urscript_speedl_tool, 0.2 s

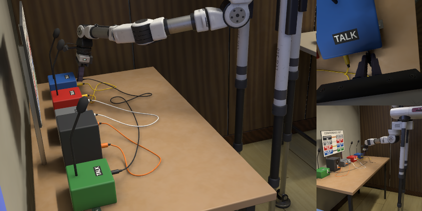R -406 655 1824, -23 97 -9, -30 2 95, 11. Base. Camera 703, -2 41 91, 100 5 0

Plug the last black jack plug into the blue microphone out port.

speedl(in_tool([0.023, 0.000, 0.007, 0.00, 0.00, 0.00]), a=5)
rq_move(255)
set_base([0.000, 0.000, 0.00])
